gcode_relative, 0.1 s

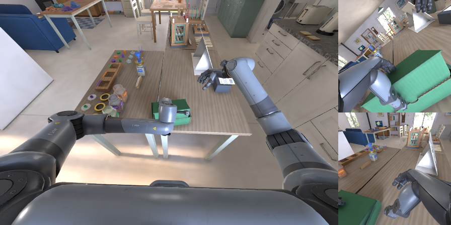R 669 -184 1033, -18 56 -81, 98 14 -13, 63, tips 17 7 123, 27 86 125, 6 86 124, -16 86 121. L 534 22 935, 17 2 -99, -97 -19 -17, 87, tips 16 5 123, 28 -97 124, 6 -99 124, -17 -95 121. Base. Head 2 54. Camera 122 2 1482, 59 2 -81, 3 -100 0

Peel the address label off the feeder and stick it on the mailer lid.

T2 G91 G1 X-0.5 Y-0.2 Z0.3 A0.0 B0.4 C0.0 S86.5
T2 M100 (thumb) 0.0 1.5 0.2
T2 M100 (index) 0.0 -3.0 0.5
T2 M100 (middle) 0.0 -1.2 -0.1
T2 M100 (ring) -0.5 -3.2 -0.4
